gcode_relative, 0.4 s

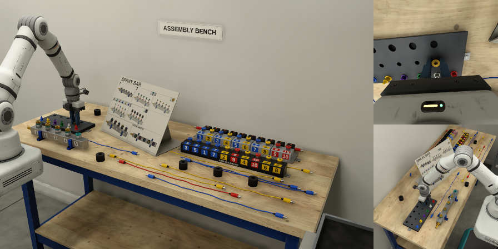R 579 128 32, -1 0 -100, -1 -100 0, 21. Base. Camera -716 -1198 741, 82 43 -38, 47 -88 1

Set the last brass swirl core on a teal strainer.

G91 G1 X-0.6 Y-0.4 Z10.8 A0.0 B0.0 C0.0 S10.2
